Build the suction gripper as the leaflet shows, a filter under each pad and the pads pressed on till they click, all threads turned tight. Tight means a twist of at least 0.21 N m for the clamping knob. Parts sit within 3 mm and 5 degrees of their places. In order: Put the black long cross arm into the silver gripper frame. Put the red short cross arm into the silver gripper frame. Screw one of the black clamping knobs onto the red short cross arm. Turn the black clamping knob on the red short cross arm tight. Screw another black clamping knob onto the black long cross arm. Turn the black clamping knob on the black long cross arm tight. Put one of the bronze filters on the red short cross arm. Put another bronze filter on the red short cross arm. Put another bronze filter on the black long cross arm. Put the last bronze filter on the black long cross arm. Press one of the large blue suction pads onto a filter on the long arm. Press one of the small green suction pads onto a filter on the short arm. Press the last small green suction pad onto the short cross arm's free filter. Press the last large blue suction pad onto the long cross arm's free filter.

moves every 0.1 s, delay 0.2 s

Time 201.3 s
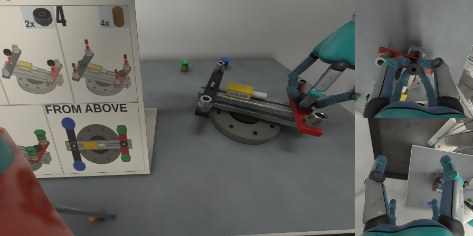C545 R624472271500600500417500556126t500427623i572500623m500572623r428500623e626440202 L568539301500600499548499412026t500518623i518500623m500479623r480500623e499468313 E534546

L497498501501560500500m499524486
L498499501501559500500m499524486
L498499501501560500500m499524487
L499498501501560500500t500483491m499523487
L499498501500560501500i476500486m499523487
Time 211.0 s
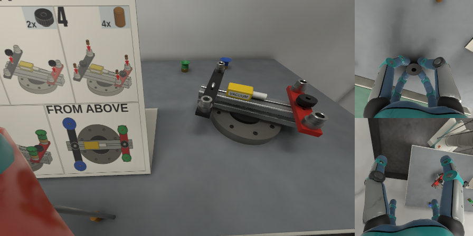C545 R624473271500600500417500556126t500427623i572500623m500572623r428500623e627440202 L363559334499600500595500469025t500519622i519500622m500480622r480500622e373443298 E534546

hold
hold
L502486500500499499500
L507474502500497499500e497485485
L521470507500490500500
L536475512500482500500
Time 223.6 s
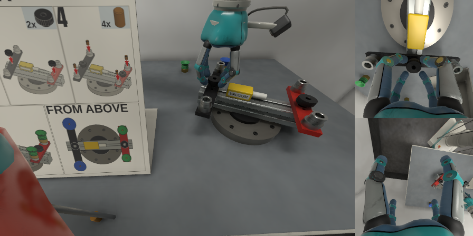C545 R624473271500600500417500556126t500427623i572500623m500572623r428500623e627440202 L524537320500600500554500416038t500526623i526500623m500474623r474500623e457462337 E534546

L500498499500441500500e500500500
L500499500500441500500
L500499500500442500500
L499499499500441500500e500500500
L499498499500441499500
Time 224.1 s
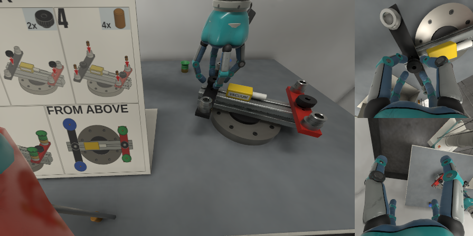C545 R624473272500600500417500556126t500427623i572500623m500572623r428500623e627440202 L524538320500600500598500520038t500526623i526500623m500474623r474500623e457463338 E534546

L499498499500441499500
L499499499500441500500
L500499499500441500500e501499500
L500499499500441500500
L500498499499441500500
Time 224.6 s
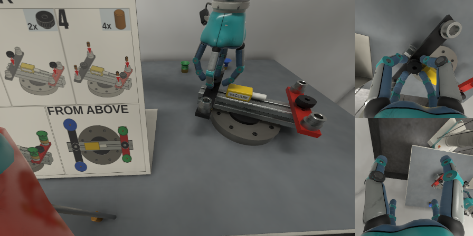C545 R624473271500600500417500556126t500427623i572500623m500572623r428500623e627440202 L524538320500600500527500596038t500526623i526500623m500474623r474500623e457464338 E534546

L499498500499441500500t500495500i495500500m500505500r505500500
L499500500500441500500
L500500499500454500500t500495500r505500500
L500500499500478500500t500495500i495500500m500505500r505500500
L499500499500494500500t500498499i497500499m500503499r503500499
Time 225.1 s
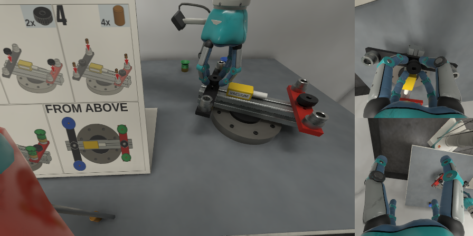C545 R624472272500600500417500556126t500427623i572500623m500572623r428500623e627440202 L524537320500600500428500570031t500522623i523500623m500477623r477500623e457464338 E534546

Lt500492496i489500495m500511495r511500495
L499500499500513500500t500488493i482500491m500519490r518500490
L499499499500537500500t500486493i481500490m500521489r521500489
L499499499500553500500i481500490r521500489
L499499499500558500500t500486493i481500490m500521489e500495500
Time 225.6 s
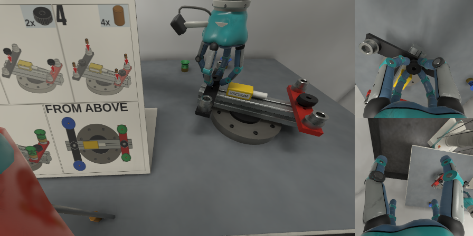C545 R624472272500600500417500556126t500427623i572500623m500572623r428500623e627440202 L524538320500600500430500572026t500519622i519500622m500480622r480500622e457464338 E534546

L499498499501559500500t500484492i478500488m500523487r524500487
L499498499501560500500t500483491i476500486m500526485r526500485
L499499499500560500500t500482490r526500484
L499498499500559500500
L499498499501559500500
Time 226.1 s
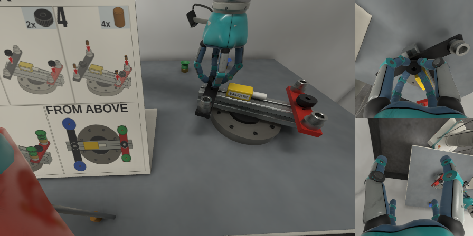C545 R624473271500600500417500556126t500427623i572500623m500572623r428500623e627440202 L524538320500600500530500595025t500519622i519500622m500480622r480500622e457463338 E534546

L499498499501560500500
L498498499500559500500
L498498499500559500500e500495500
L498498499500559500500
L498498499501559500500
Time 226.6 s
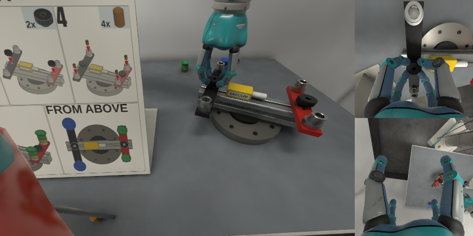C545 R624473271500600500417500556126t500427623i572500623m500572623r428500623e627440202 L524538320500600500596500528025t500519622i519500622m500481622r481500622e457463338 E534546

L498498499501559500500
L498498499500559500500
L498498499500559501500
L498498500501559500500
L498498500501559500500
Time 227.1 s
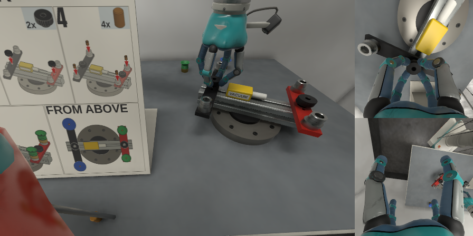C545 R624473271500600500417500556126t500427623i572500623m500572623r428500623e627440202 L524538320500600500561500421025t500519622i519500622m500481622r481500622e457462337 E534546

L498498500500558500500
L499498500500559501500e500498500
L499498500501559500500
L499498500501559500500
L499498500500559500500
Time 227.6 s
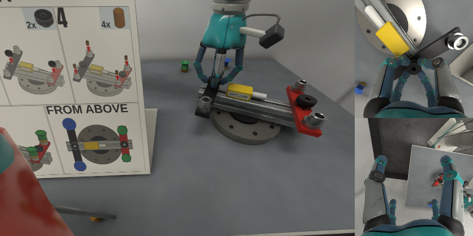C545 R624473271500600500417500556126t500427623i572500623m500572623r428500623e627440202 L524539320500600500467500406025t500519622i519500622m500481622r481500622e457462337 E534546

L499498500500559501500e501496500
L499498500501559500500
L499498500501546500500
L499498500500523500500
hold
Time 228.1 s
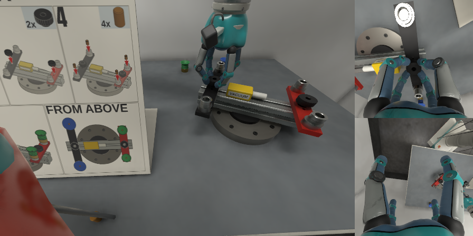C545 R624473271500600500417500556126t500427623i572500623m500572623r428500623e627440202 L524538320500600500401500486025t500519622i519500622m500480622r481500622e458461337 E534546

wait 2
Lt500491496i487500494m500514494r514500494
Lt500501500i499500500m500501500r501500500
Lt500502500i501500500m500499500r499500500
Lt500503500i502500500m500498500r497500500
Lt500503500i503500500m500497500r497500500
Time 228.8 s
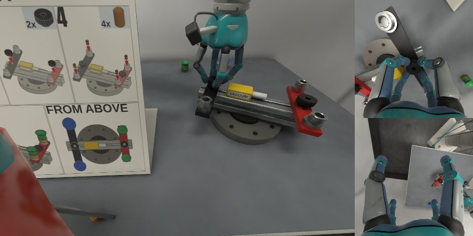C545 R624473272500600500417500556126t500427623i572500623m500572623r428500623e627440202 L524538320500600500400500506027t500520622i520500622m500479623r480500623e458461337 E534546

hold
Lr499500500
Lt500501500i501500500r499500500
Lt500502500i502500500m500499500r498500500
Lm500498500
L500498499500487500500r498500500
L500498499500464500500t500501500i501500500
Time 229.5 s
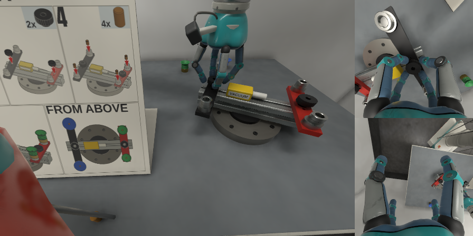C545 R624473271500600500417500556126t500427623i572500623m500572623r428500623e627440202 L524538320500600500400500506035t500524622i524500623m500476623r476500623e458461337 E534546

L499498499500447500500
L499497499500442500500
L499497499500441500500
L499498499500441500500e500498500
L500499499500441499500
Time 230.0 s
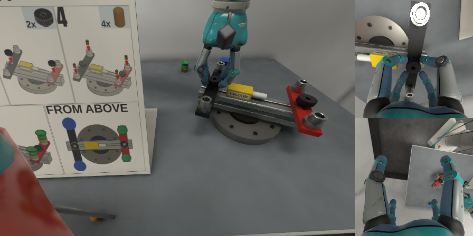C545 R624473271500600500417500556126t500427623i572500623m500572623r428500623e627440202 L524538320500600500418500442038t500526622i525500623m500474623r474500623e457462337 E534546

L500499499500441499500
L499499499500441500500
L499498499500441500500
L500498499500441500500e501498500
L500499499500441500500
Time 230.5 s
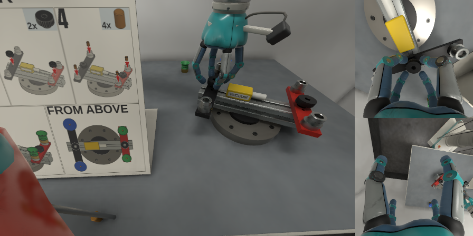C545 R624473272500600500417500556126t500427623i572500623m500572623r428500623e627440202 L524538320500600500525500403038t500526622i525500623m500474623r474500623e457462337 E534546

L500498499500440499500
L499498499500441499500
L499499499499441500500
L499499499499441500500
L500499499500441500500
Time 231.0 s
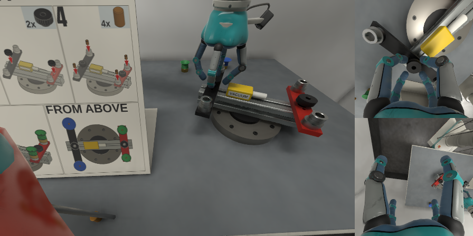C545 R624472271500600500417500556126t500427623i572500623m500572623r428500623e627440202 L524538320500600500597500477038t500526622i525500623m500474623r474500623e457462338 E534546

L499498500500441500500e500499500
L499499499500441500500
L500498499500441500500
L500499499500441500500
L500499500500441500500
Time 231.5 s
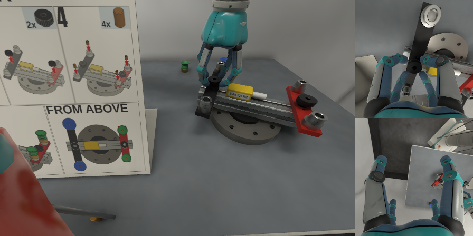C545 R624473272500600500417500556126t500427623i572500623m500572623r428500623e627440202 L524538320500600500573500569038t500526622i525500623m500474623r474500623e457463338 E534546

L499499499500441500500e500499500
L499499499500441500500
L499499499500440500500t500497500i496500500m500505500r504500500
L500500499500441500500
L500500500500454500500t500497501
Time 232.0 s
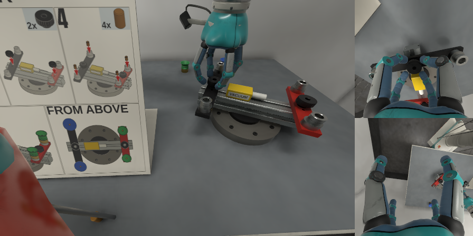C545 R624473272500600500417500556126t500427623i572500623m500572623r428500623e627440202 L524538320500600500462500592038t500526622i525500623m500474623r474500623e457464338 E534546

L499499500500477500500t500497501i496500501m500505500r504500501
L499499499t500496500i496500500m500502500r504500500
Lt500497500i498500500m500501500r502500500
L499499499500514500500t500496498i493500497m500509497r507500497
L499499499500537500500t500489494i483500491m500519490r518500491
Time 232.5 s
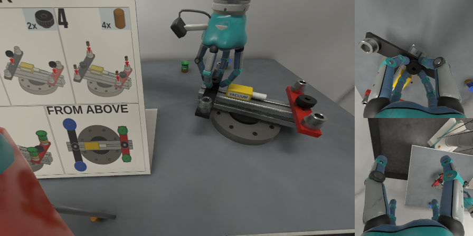C545 R624473271500600500417500556126t500427623i572500623m500572623r428500623e627440202 L524539320500600500420500560029t500521623i521500623m500478624r478500624e457465338 E534546

L499499499500553500500t500482490i474500484m500528483r527500484e500497500
L499499499500558500500t500482490m500528483r527500483
L499498499500558500500r527500484
L499498499501559500500t500486492i479500488m500523487r523500487
L499498499501560500500t500484491i477500486m500525485r525500485
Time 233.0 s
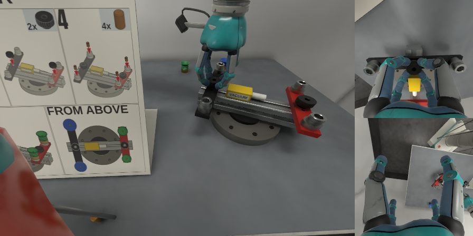C545 R624473272500600500417500556126t500427623i572500623m500572623r428500623e627440202 L524539320500600500486500599025t500519622i519500622m500480622r480500622e457464338 E534546

L499498499500559500500t500483490i476500485m500527484r526500484
L499498499500559500500e501495500
L499498499500559500500t500483491i476500486
L499498499501560500500
L499498499501560500500
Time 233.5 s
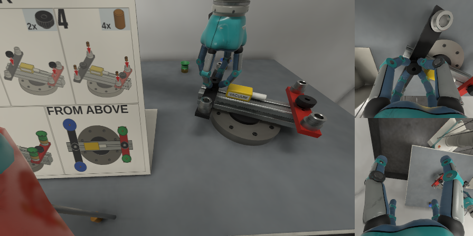C545 R624472271500600500417500556126t500427623i572500623m500572623r428500623e627440202 L524538320500600500581500558025t500519622i518500622m500480622r480500622e457462337 E534546

L498498499500559500500
L498498499500559500500
L498498499500559500500
L498498499501560500500e500496500
L498498499501559500500
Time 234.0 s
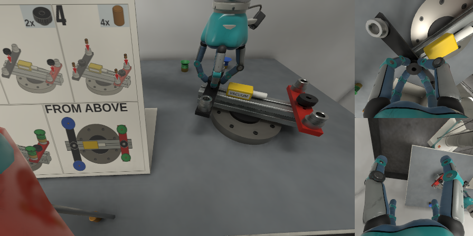C545 R624472271500600500417500556126t500427623i572500623m500572623r428500623e626440202 L524538320500600500589500454025t500519622i519500622m500481622r480500622e457462337 E534546

L498498499501559500500
L498498499500559501500
L498498500500559501500
L498498500500559500500
L498498500500558500500
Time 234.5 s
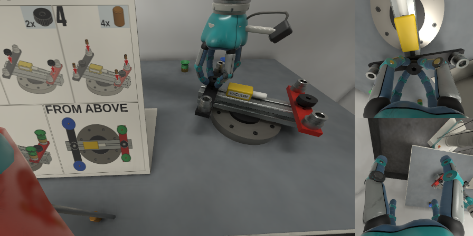C545 R624473271500600500417500556126t500427623i572500623m500572623r428500623e627440202 L524539320500600500511500401025t500519622i519500622m500481622r481500622e458462337 E534546

L498498500501560500500e501496500
L499498500501559500500
L499498500501559500500
L499498500500559500500
L499498500500546500500t500488494i483500491m500520490r518500491
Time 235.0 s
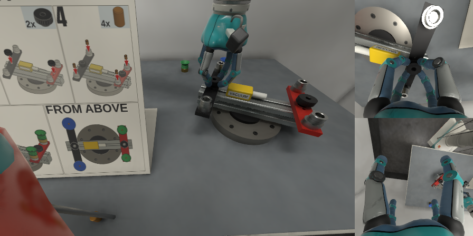C545 R624473271500600500417500556126t500427623i572500623m500572623r428500623e627440202 L524539320500600500411500455025t500519622i519500622m500481622r480500622e458461337 E534546

L499498500501523500500t500487493i480500489m500522488r520500489
Lt500487494i482500491m500521489r519500491
hold
Lt500486493i479500489m500523487r522500489
Lt500492497i489500495m500513495r512500495
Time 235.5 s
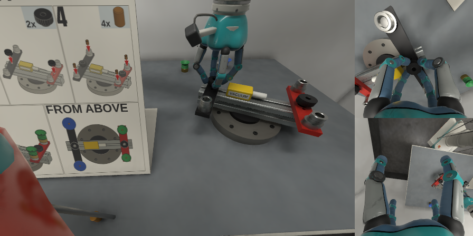C545 R624473271500600500417500556126t500427623i572500623m500572623r428500623e627440202 L524539320500600500400500506025t500519622i519500622m500480623r480500622e458461337 E534546

Lt500500499i499500500m500501500r501500500
Lt500502500i501500500m500499500r499500500
L499498500t500503500i502500500m500498500r497500500
Lt500503500i503500499m500497499r497500499
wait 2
Li501500500m500499500r499500500
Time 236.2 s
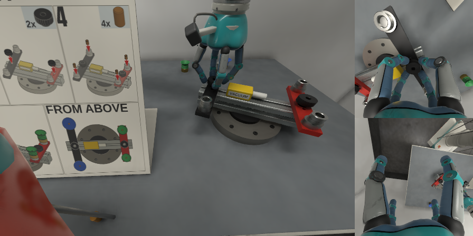C545 R624473272500600500417500556126t500427623i572500623m500572623r428500623e627440202 L524538320500600500400500506033t500523622i523500622m500477623r477500622e458461337 E534546

Lt500501501i502500501m500498501r499500501
L500498499t500502501i502500501r498500501
L500498499500487500500i502500501
L500498499499464500500t500502500m500499500
L499498499499447500500
L499498499500442500500e500498500
L499498499500441500500i501500500r499500500
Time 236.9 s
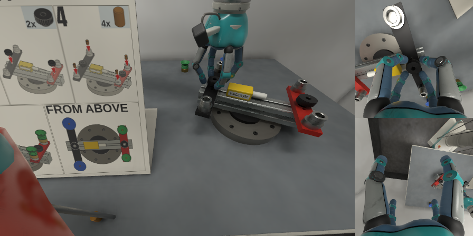C545 R624473271500600500417500556126t500427623i572500623m500572623r428500623e627440202 L524538320500600500404500471038t500526623i525500623m500474623r475500623e457462337 E534546

L500498499500442500500
L499499499500441500500
L499499499500441500500
L499498499500441500500e501498500
L500498499500440499500
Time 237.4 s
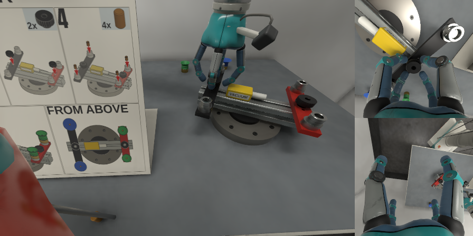C545 R624473272500600500417500556126t500427623i572500623m500572623r428500623e627440202 L524538320500600500471500404039t500526623i526500623m500474623r474500623e458462337 E534546

L500498499500442499500
L499499500500441500500
L499499500500441500500
L500499499500441500500
L499498499500441500500e500499500
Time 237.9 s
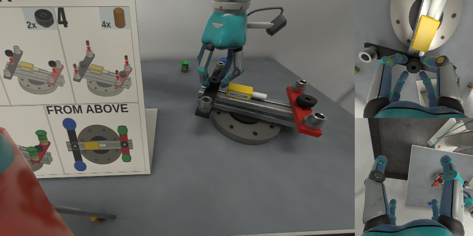C545 R624473271500600500417500556126t500427623i572500623m500572623r428500623e627440202 L524538320500600500578500438039t500526623i526500623m500474623r474500623e457462337 E534546

L499498499500441499500
L500498499500441499500
L500499499499441500500
L500499499500441500500e501498500
L499499499500441500500
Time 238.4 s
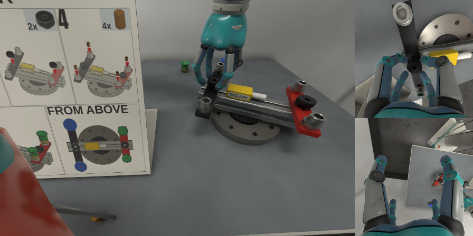C545 R624473272500600500417500556126t500427623i572500623m500572623r428500623e627440202 L524539320500600500595500531039t500526623i526500623m500474623r474500623e457463338 E534546

L499498499500441500500
L499498499500441500500
L500499499500441500500
L500499499500441500500
L500500500500441500500t500496500i495500500m500505500r505500500
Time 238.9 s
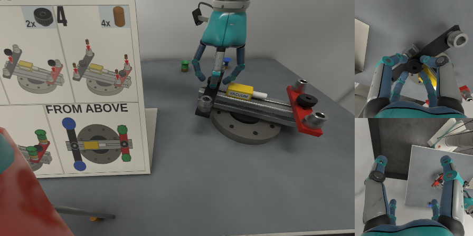C545 R624472271500600500417500556126t500427623i572500623m500572623r428500623e627440202 L524538320500600500506500600039t500526623i526500623m500474623r474500623e457462338 E534546

L499500500500441499500
L499500499500453499500t500496500m500505500
L499499499500477500500t500496500i495500500m500505500r505500500e500497500
Lt500496500i496500500m500501500r505500500
Lt500498499i497500499m500505498r504500499
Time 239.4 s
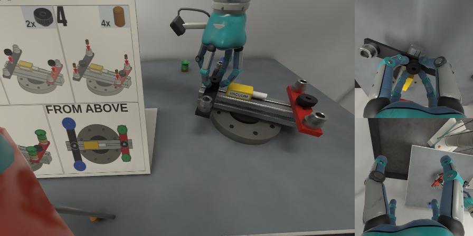C545 R624472272500600500417500556126t500427623i572500623m500572623r428500623e627440202 L524538320500600500422500562031t500522623i522500623m500478624r478500623e457463338 E534546

L499500500500513500500t500493497i489500495m500513494r512500495
L500500500500536500500t500489494i482500491m500521490r519500490
L500499499500553500500t500488494i481500490m500521489r520500489
L499499499500558500500
L499498499500559500500
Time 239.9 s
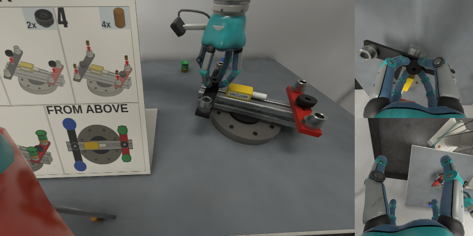C545 R624473271500600500417500556126t500427623i572500623m500572623r428500623e627440202 L524539320500600500447500585026t500519622i519500622m500480623r480500623e457463338 E534546

L499498499501559500500
L499498499501559500500t500488494i481500490m500521489r520500489
L499498499500559500500t500489494i482500490m500519490r519500490e500497500
L499498499500560500500t500487493i480500489m500522488r522500488
L499498499501559500500t500485492i477500487m500524486r524500486
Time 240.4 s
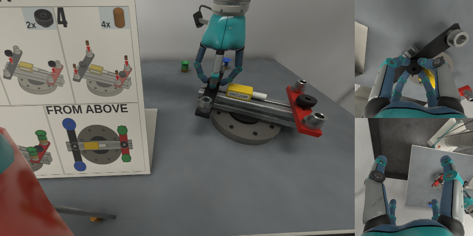C545 R624473271500600500417500556126t500427623i572500623m500572623r428500623e627440202 L524539320500600500550500587026t500519622i519500622m500480623r480500623e457463337 E534546

L499498499501559500500t500483491i475500485m500527484r527500484
L499498499500559500500
L499498499500559500500m500526485
L498498499500560500500e500496500
L498498499501559500500
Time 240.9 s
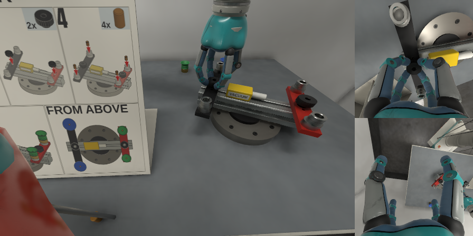C545 R624473271500600500417500556126t500427623i572500623m500572623r428500623e627440202 L524539320500600500600500495025t500519622i519500622m500481622r480500622e457463337 E534546

L498498499501559500500
L498498499500559500500
L498498499500559500500
L498498499501559500500
L498498499501559500500
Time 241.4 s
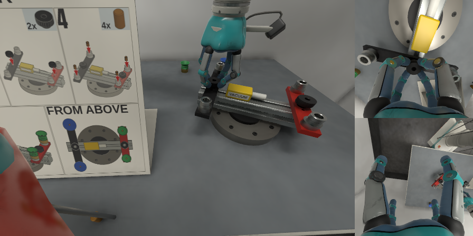C545 R624473271500600500417500556126t500427623i572500623m500572623r428500623e627440202 L524539320500600500542499409025t500519622i519500622m500481622r481500622e457462337 E534546

L498498500500559501500
L498498500500558501500e501496500
L498498500501559500500
L499498500501559500500
L499498500500559500500
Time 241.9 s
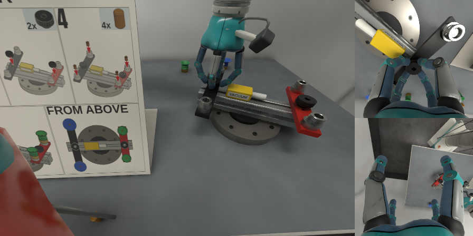C545 R624473271500600500417500556126t500427623i572500623m500572623r428500623e627440202 L524539320500600500439500421025t500519622i519500622m500480622r481500622e458461337 E534546

L499498500500559500500
L499498500501546500500t500489494i482501490m500519490r519501490
L499498500501522500500i482501491m500518491r518501491
L499498500500506500500t500488494i481501490m500520490r520501490
Lt500486493i478501488m500523488r522501488
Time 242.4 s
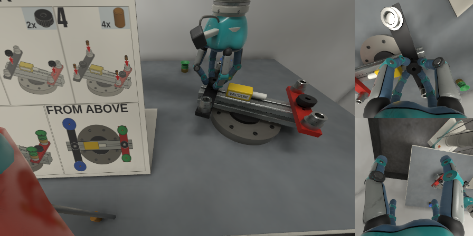C545 R624473272500600500417500556126t500427623i572500623m500572623r428500623e627440202 L524539320500600500400500504026t500519622i519500622m500480623r480500622e458462337 E534546

Lt500484491i475501485m500525485r525501485
Lt500492496i487500494m500514494r513500494
Lt500501500i500500501m500500501r500500501
Lt500502500i502500500m500498500r498500500
Lt500503500i503500500m500497500r497500500
Lt500503500i503500499m500497499r497500499
hold
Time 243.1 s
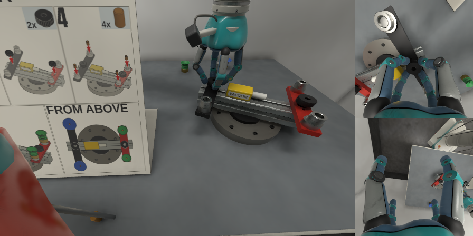C545 R624473272500600500417500556126t500427623i572500623m500572623r428500623e627440202 L524539320500600500400500506030t500521622i521500623m500478623r479500623e458461337 E534546

Lt500501500
Li501500500m500498500r498500500
Lt500501501i502500501
L500498499t500502501r498500501
L500498499500488500500t500502501
L499498499500465500500i501500500
L499498499500449500500t500501500e501498500
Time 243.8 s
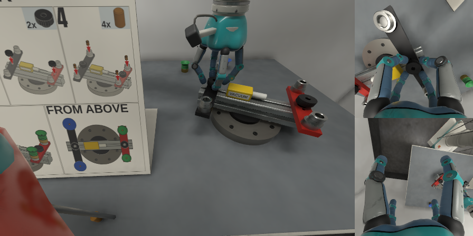C545 R624473272500600500417500556126t500427623i572500623m500572623r428500623e627440202 L524539320500600500400500504037t500525623i525500623m500474623r475500623e458461337 E534546

L499497499500445500500i501500500
L500497499500445500500t500501500
L500498499500444500500
L500499499500443499500
L499499499500443499500
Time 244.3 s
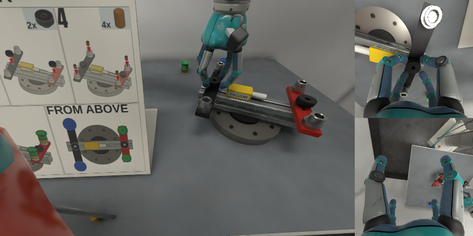C545 R624473272500600500417500556126t500427623i572500623m500572623r428500623e627440202 L524538320499600500437500422038t500526623i526500623m500474623r474500623e458461337 E534546

L499499499500444500500e501498500
L499499499500444500500
L500498499500443500500
L499498500500444499500
L499498500500444499500
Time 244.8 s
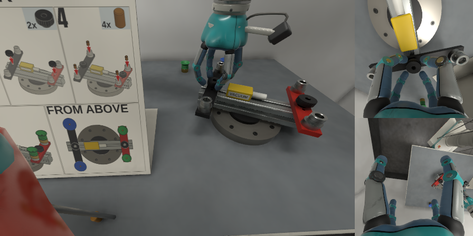C545 R624473271500600500417500556126t500427623i572500623m500572623r428500623e627440202 L524539320500600500527500404038t500526623i526500623m500474623r474500623e458461337 E534546

L499499499499444500500
L500499499499443500500e501499500
L500499499500444500500
L499498499500444500500
L499498499500444500500
